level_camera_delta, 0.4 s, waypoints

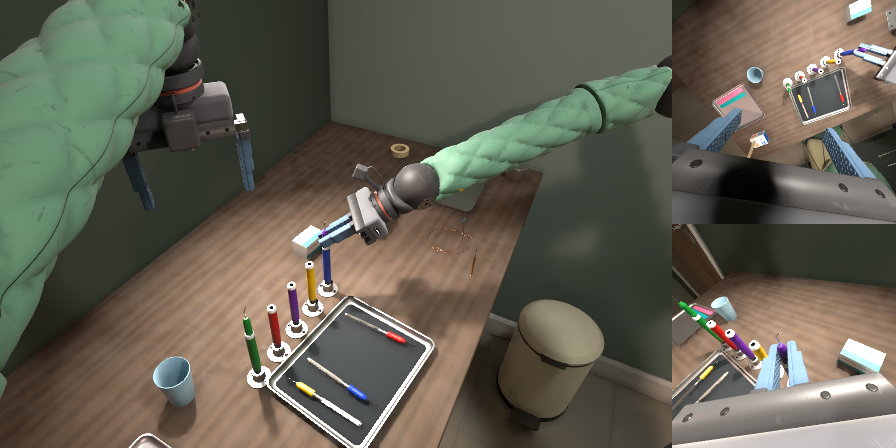R -32 578 660, -85 50 -12, -14 0 99, 11. L -175 304 443, 0 100 0, 95 0 31, 110. Camera 731, -1 63 77, 100 2 0

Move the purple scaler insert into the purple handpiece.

R498387496501501501489 L500500500500500500500
